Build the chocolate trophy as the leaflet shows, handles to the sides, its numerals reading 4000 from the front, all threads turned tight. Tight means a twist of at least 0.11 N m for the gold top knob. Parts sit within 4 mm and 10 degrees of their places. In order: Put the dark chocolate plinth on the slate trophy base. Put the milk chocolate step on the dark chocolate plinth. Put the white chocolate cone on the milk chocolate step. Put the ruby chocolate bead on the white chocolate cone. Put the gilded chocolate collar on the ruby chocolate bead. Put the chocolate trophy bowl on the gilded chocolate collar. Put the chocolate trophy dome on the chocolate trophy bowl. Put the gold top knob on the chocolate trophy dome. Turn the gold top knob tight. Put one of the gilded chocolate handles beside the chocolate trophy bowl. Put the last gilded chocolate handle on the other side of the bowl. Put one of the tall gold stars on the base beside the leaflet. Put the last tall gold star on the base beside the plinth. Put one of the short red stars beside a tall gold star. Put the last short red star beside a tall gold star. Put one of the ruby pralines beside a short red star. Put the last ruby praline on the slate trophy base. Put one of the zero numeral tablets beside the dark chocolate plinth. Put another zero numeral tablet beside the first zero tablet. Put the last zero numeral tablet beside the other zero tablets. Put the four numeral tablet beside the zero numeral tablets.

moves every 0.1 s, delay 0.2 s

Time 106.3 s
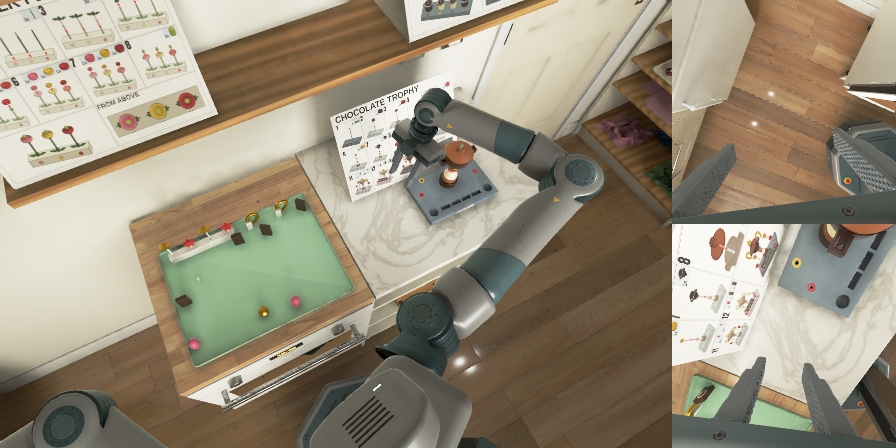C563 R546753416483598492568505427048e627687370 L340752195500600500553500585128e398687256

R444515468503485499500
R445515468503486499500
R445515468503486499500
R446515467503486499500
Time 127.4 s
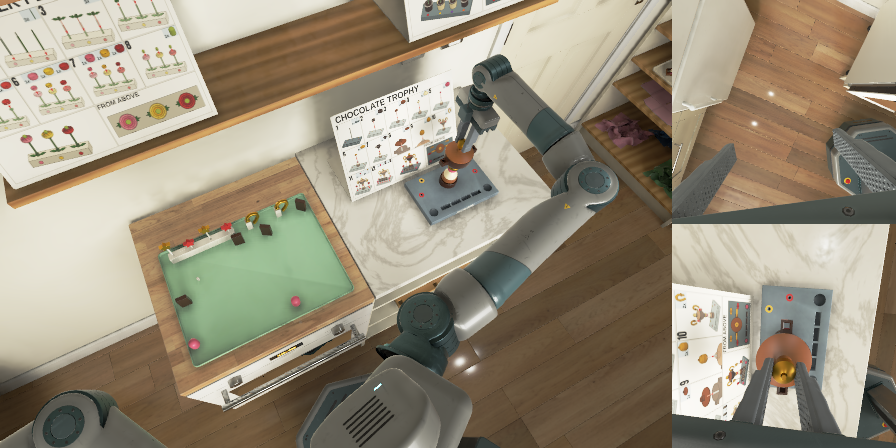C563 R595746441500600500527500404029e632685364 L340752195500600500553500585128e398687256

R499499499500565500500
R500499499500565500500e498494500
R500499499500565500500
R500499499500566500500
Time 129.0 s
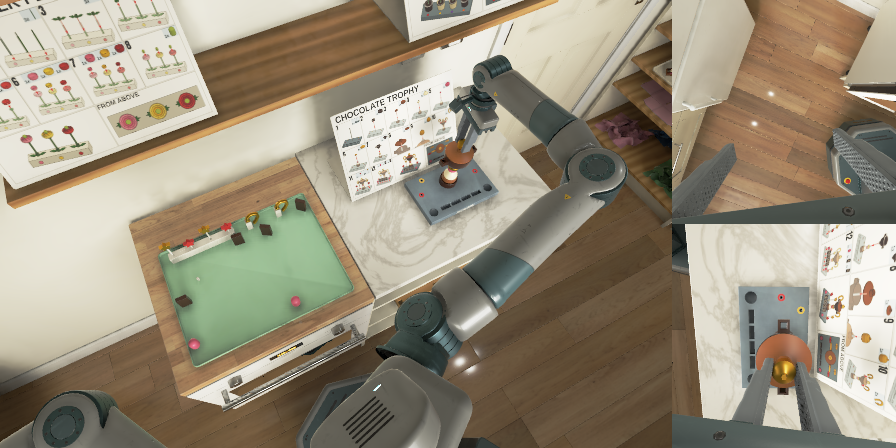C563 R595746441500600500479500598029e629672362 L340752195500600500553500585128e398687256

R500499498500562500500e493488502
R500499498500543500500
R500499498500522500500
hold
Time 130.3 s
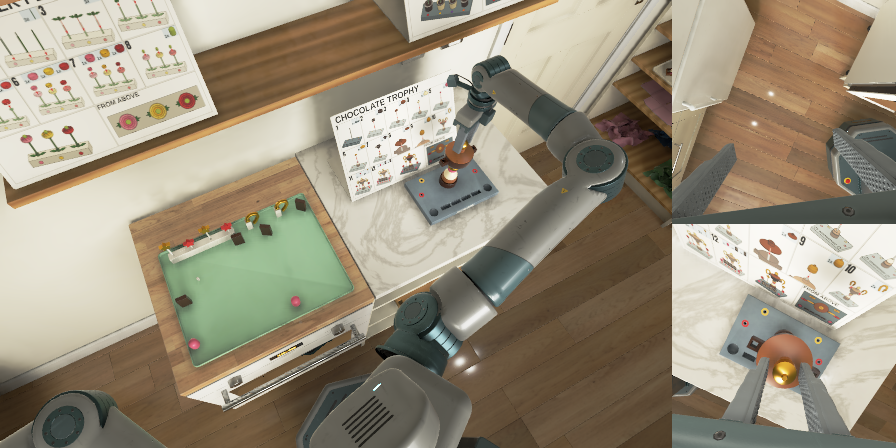C563 R595746441500600500570500572040e626666362 L340752195500600500553500585128e398687256

R500498498500442500500e505515503
R501498499500437500500
R500499499500435500500
R501499499500434500500e503515504
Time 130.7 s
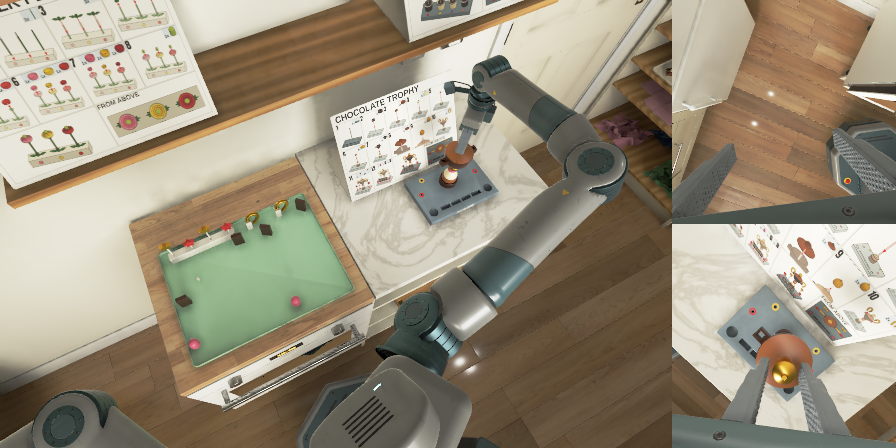C563 R595746441500600500534500594040e628669362 L340752195500600500553500585128e398687256

R500498498500434500500
R500498498500435500500
R500498498500435500500e502513503
R500499499500435500500
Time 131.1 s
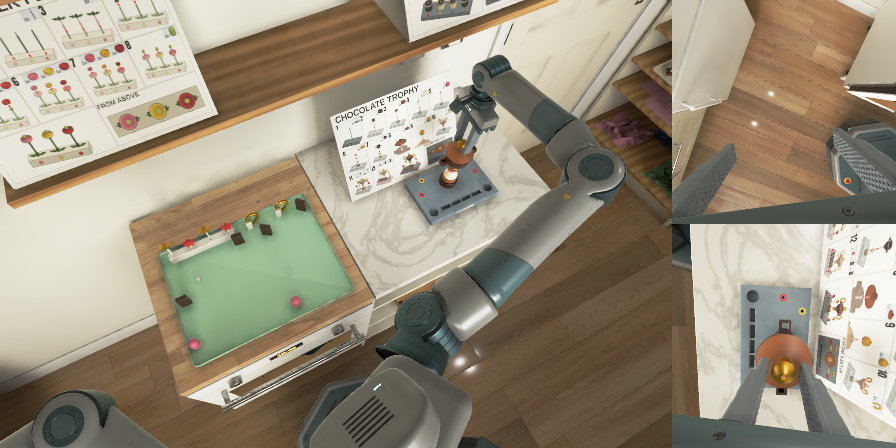C563 R595746441500600500456500590040e629674363 L340752195500600500553500585128e398687256

R500499499500435500500
R501499499500435500500e502511502
R501498498501435501500
R500498498500435501500
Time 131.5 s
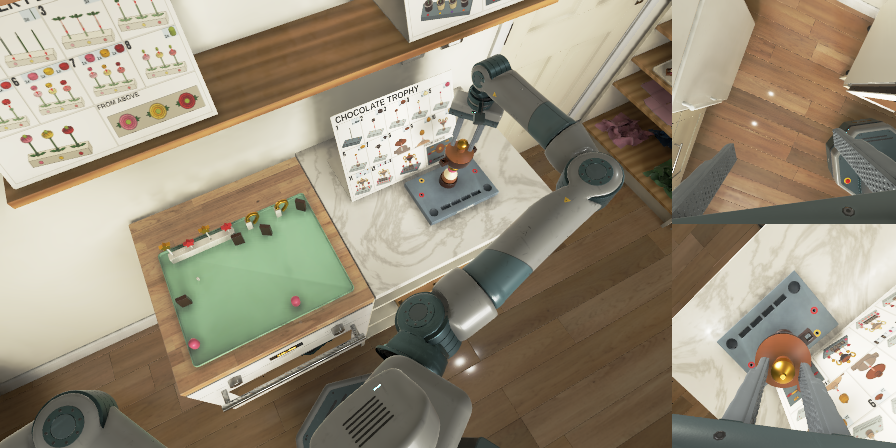C563 R595746441500600499405500531040e630678363 L340752195500600500553500585128e398687256

R501498498500435500500e501510502
R500498499500434500500
R500498499500434500500
R500499498500435500500e500509503
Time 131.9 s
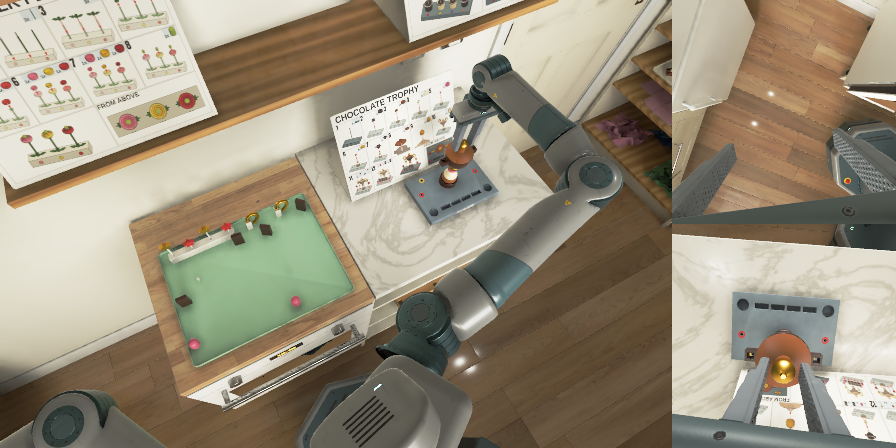C563 R595746441500600500411500454040e631681363 L340752195500600500553500585128e398687256

R501499498500435500500
R500499499500435500500
R500498499500435500500e499507503
R500498498500435500500
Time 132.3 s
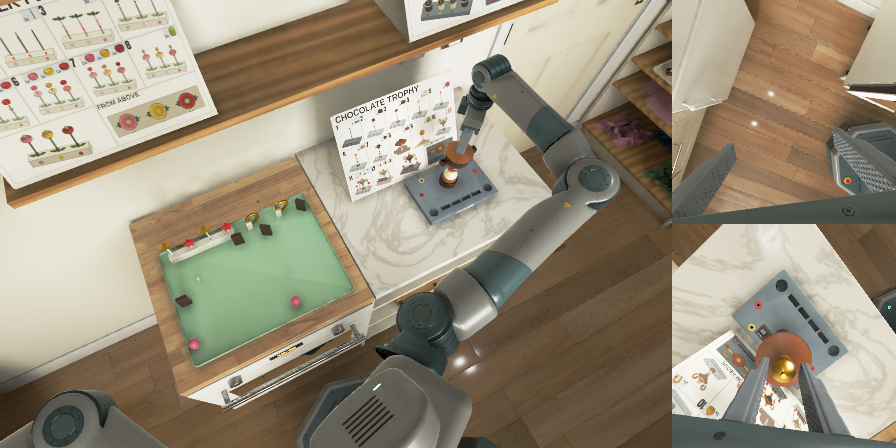C563 R595746441500600500472500404040e632684364 L340752195500600500553500585128e398687256

R501498498500434500500
R501498498500434500500e500508502
R501499499500435500500
R500499499500435500500
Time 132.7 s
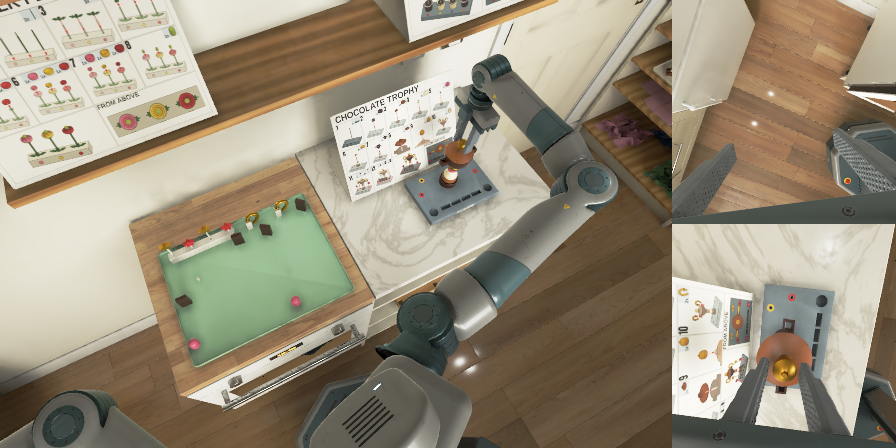C563 R595745441500600500549500413040e632685364 L340752195500600500553500585128e398687256

R500499499500435500500e499507503
R500498498500438500500
R500498498500457500500
R501498498500478500500
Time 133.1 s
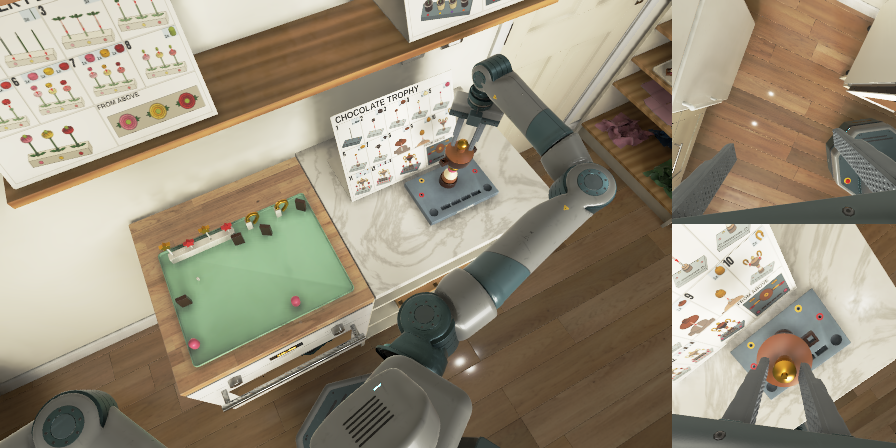C563 R595745441500600500597500475040e632688364 L340752195500600500553500585128e398687256

hold
R500499499500499500496
hold
R500499499500500500496
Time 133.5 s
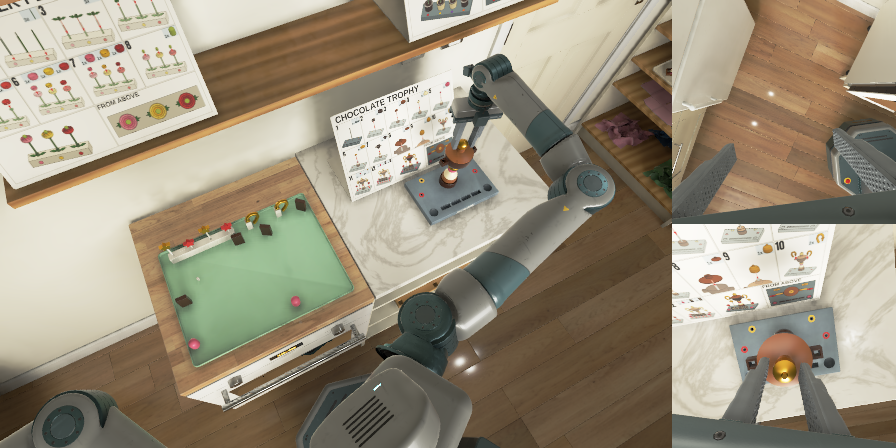C563 R595745441500600500599500513040e632689365 L340752195500600500553500585128e398687256

hold
R501498498500500500496
hold
R500498498500500500496
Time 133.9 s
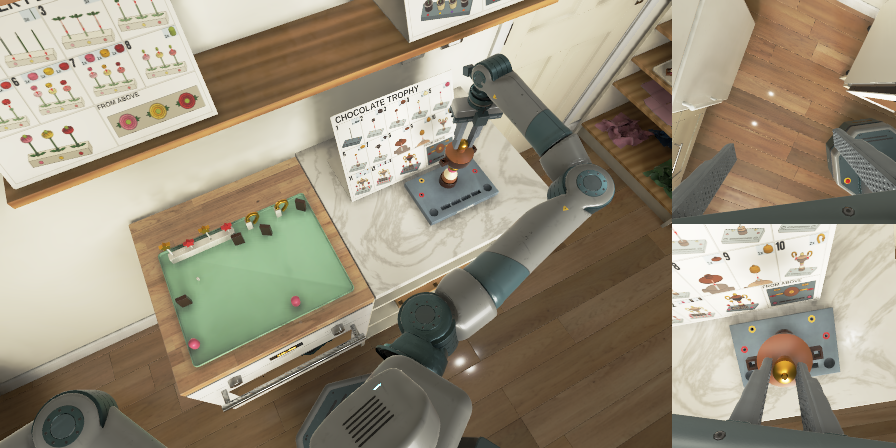C563 R595745441500600500599500513032e632689365 L340752195500600500553500585128e398687256

hold
R500498498500504500496
R500498498500522500505
R500498498500544500500e499500501
R500499498500558500500
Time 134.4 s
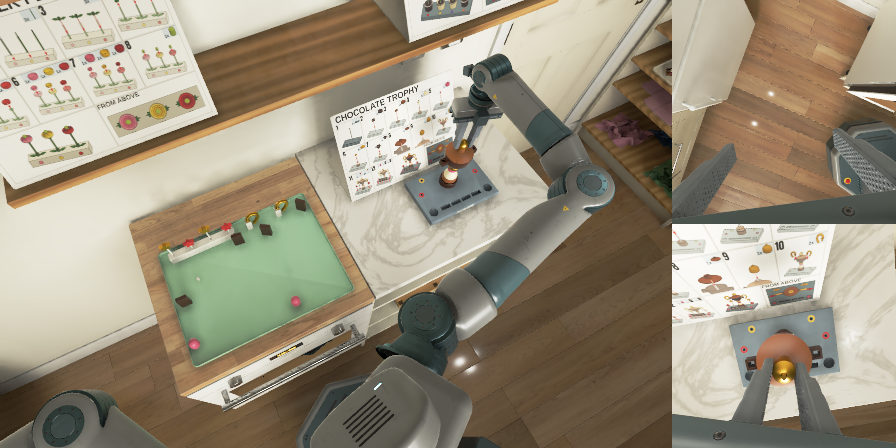C563 R595745441500600500599500512029e632689365 L340752195500600500553500585128e398687256

R500499498500564500500
R500499498500565500500
R500499498500565500500e498495501
R499499498500565500500
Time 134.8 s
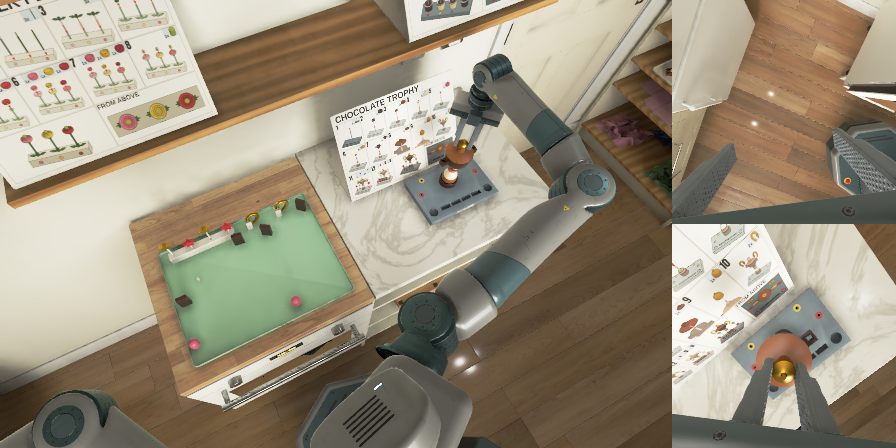C563 R595745441500600500588500453029e632687364 L340752195500600500553500585128e398687256

R499499498500565500500
R499499498500565500500e498496502
R499499498500565500500
R499499498500565500500
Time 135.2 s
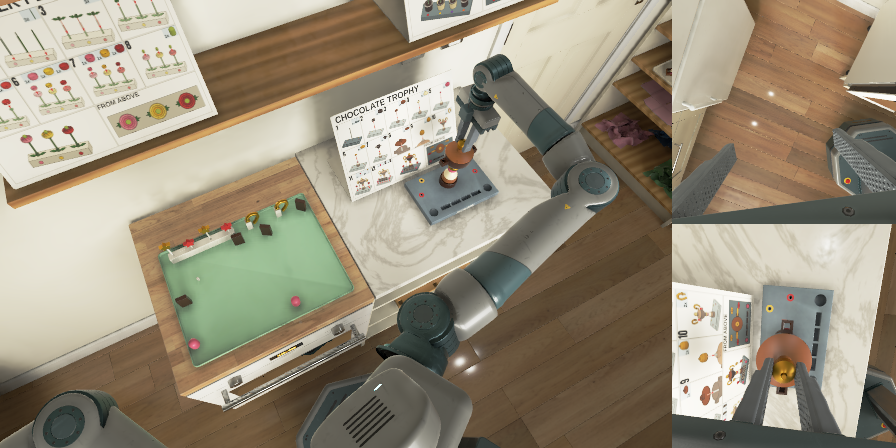C563 R595745441500600500528500404029e632685364 L340752195500600500553500585128e398687256

R499499499500565500500e497495502
R499499499500565500500
R499499499500565500500
R499499499500565500500
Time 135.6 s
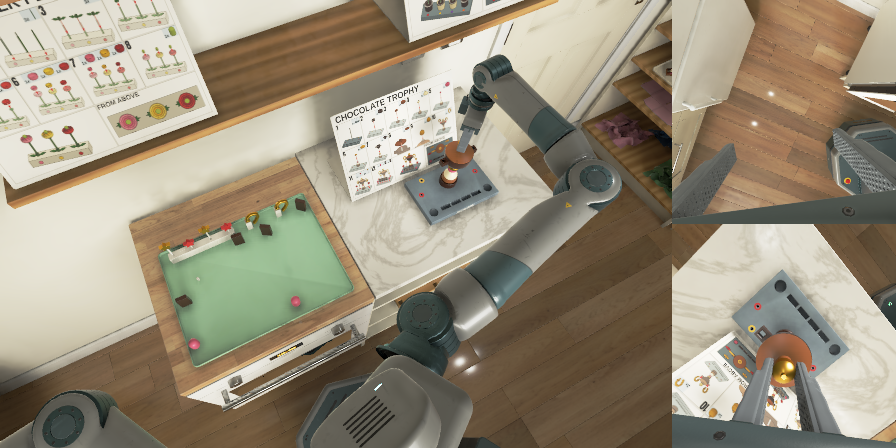C563 R595746441500600500451500413029e632683363 L340752195500600500553500585128e398687256

R499499499500565500500e497494501
R499499499500565500500
R500499499500565500500
R500499499500566500500e497492501
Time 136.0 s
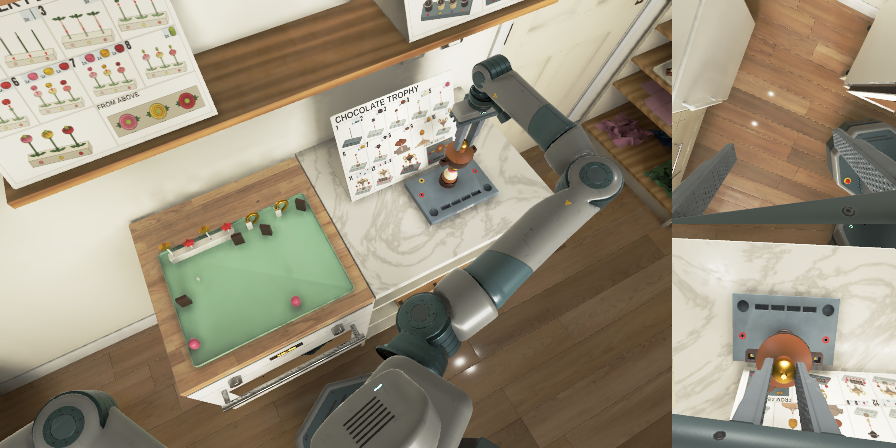C563 R595746441500600500403500475029e631680363 L340752195500600500553500585128e398687256

R500499499500566500500
R500499499500565500500
R500499499500565500500
R500499499500565500500e496490500
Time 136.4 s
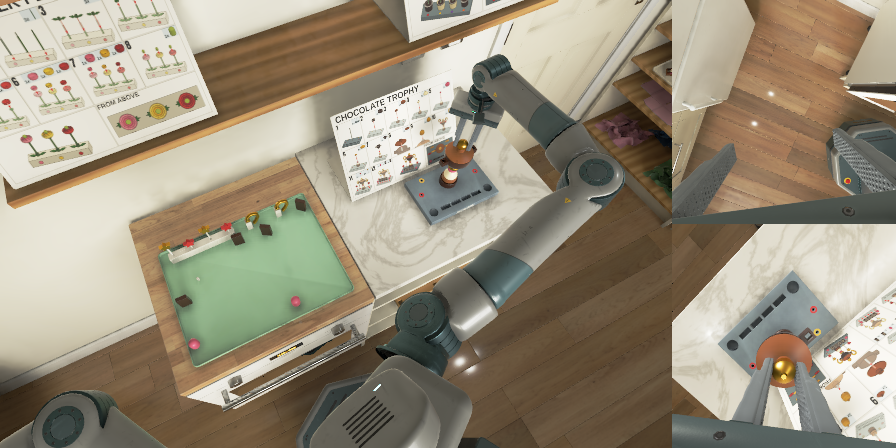C563 R595746441500600500415500552029e630677363 L340752195500600500553500585128e398687256

R500499499500565500500
R500499499500565500500
R500499499500565500500e494488501
R500499499500565500500
